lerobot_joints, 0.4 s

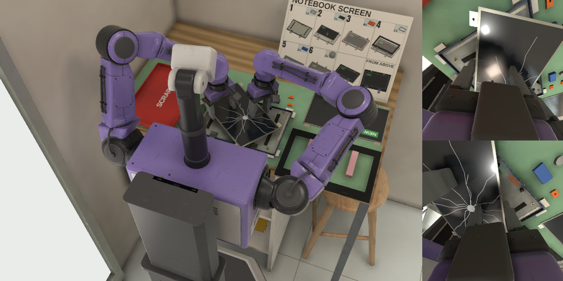R joints 119 25 68 100 -31 -92 41, 449 -39 59, -10 7 -99, 77 -62 -13, 46. L joints 158 10 33 118 -12 -54 112, 415 82 58, 5 -4 -100, 78 -62 7, 72. Torso joints 637. Base. Camera -566 -350 1228, 56 28 -78, 38 -92 -6
{"right_j1.pos": 118.6, "right_j2.pos": 25.4, "right_j3.pos": 68.1, "right_j4.pos": 99.7, "right_j5.pos": -31.2, "right_j6.pos": -91.5, "right_j7.pos": 40.9, "right_grip.pos": 49, "left_j1.pos": 157.6, "left_j2.pos": 9.6, "left_j3.pos": 32.9, "left_j4.pos": 118.1, "left_j5.pos": -12.2, "left_j6.pos": -54.1, "left_j7.pos": 111.9, "left_grip.pos": 77, "t1.pos": 636.7, "forward.pos": 0.0, "left.pos": 0.0, "turn_left.pos": 0.0}

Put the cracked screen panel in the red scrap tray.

{"right_j1.pos": 123.5, "right_j2.pos": 25.7, "right_j3.pos": 65.2, "right_j4.pos": 106.2, "right_j5.pos": -32.4, "right_j6.pos": -82.4, "right_j7.pos": 61.5, "right_grip.pos": 47, "left_j1.pos": 151.4, "left_j2.pos": 16.7, "left_j3.pos": 35.1, "left_j4.pos": 114.2, "left_j5.pos": -19.0, "left_j6.pos": -58.8, "left_j7.pos": 94.2, "left_grip.pos": 75, "t1.pos": 637.0, "forward.pos": 0.1, "left.pos": 0.0, "turn_left.pos": 0.0}
